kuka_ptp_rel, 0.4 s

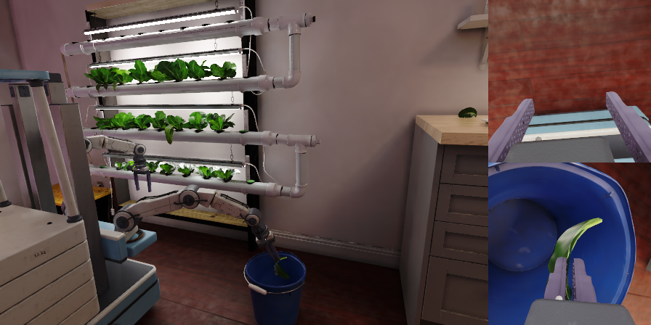R joints 72 65 51 7 39 -96, 507 -840 290, 20 -38 -90, 29 -86 42, 6. L joints -29 8 102 0 70 29, 602 10 513, 0 0 -100, 0 -100 0, 80. Torso joints 100. Camera -654 -1199 1065, 89 39 -24, 39 -92 -3

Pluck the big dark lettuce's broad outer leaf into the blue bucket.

R: PTP_REL {A1 0.02, A2 12.99, A3 -7.24, A4 1.23, A5 -5.70, A6 -1.47}
R: GRIP(0.0)
